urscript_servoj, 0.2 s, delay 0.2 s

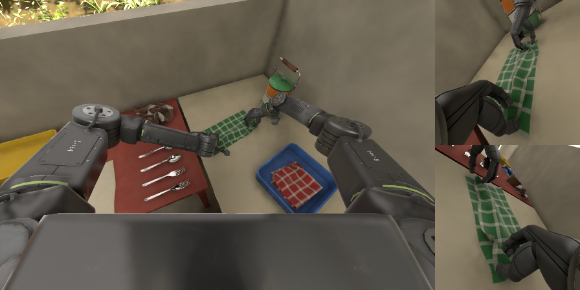R joints 63 27 -87 42 121 -51 -79, 606 -180 813, 0 1 -100, 30 95 1, 20, tips 13 21 104, 20 53 105, 5 54 105, -8 34 54, -17 33 49. L joints 71 23 -113 105 23 -67 99, 460 13 832, 0 0 -100, -99 16 0, 30, tips 12 -18 105, 20 -61 106, 5 -60 105, -9 -34 56, -18 -33 50. Torso joints 782. Base. Head 0 60. Camera 121 0 1436, 50 0 -87, 0 -100 0
servoj([1.0941, 0.4781, -1.5124, 0.7404, 2.1146, -0.8840, -1.3745]) # right
rq_move(193) # right
set_thumb([0.013, 0.021, 0.104]) # right
set_index([0.020, 0.053, 0.105]) # right
set_middle([0.005, 0.054, 0.105]) # right
set_ring([-0.008, 0.034, 0.054]) # right
set_little([-0.017, 0.033, 0.049]) # right
servoj([1.2433, 0.3972, -1.9805, 1.8304, 0.3930, -1.1656, 1.7235]) # left
rq_move(161) # left
set_thumb([0.012, -0.018, 0.105]) # left
set_index([0.020, -0.061, 0.106]) # left
set_middle([0.005, -0.060, 0.105]) # left
set_ring([-0.009, -0.034, 0.056]) # left
set_little([-0.018, -0.033, 0.050]) # left
set_torso([0.782])
set_base([0.000, 0.000, 0.0000])
set_head([0.0000, 1.0459])

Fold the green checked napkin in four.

servoj([1.0902, 0.4740, -1.5109, 0.7308, 2.1160, -0.8847, -1.3821]) # right
rq_move(191) # right
set_thumb([0.013, 0.019, 0.104]) # right
set_index([0.020, 0.052, 0.105]) # right
set_ring([-0.008, 0.034, 0.053]) # right
servoj([1.2823, 0.4301, -1.9626, 1.8676, 0.4334, -1.1699, 1.6936]) # left
rq_move(157) # left
set_index([0.020, -0.062, 0.106]) # left
set_middle([0.005, -0.061, 0.105]) # left
set_base([0.000, 0.000, 0.0002])
set_head([0.0022, 1.0456])
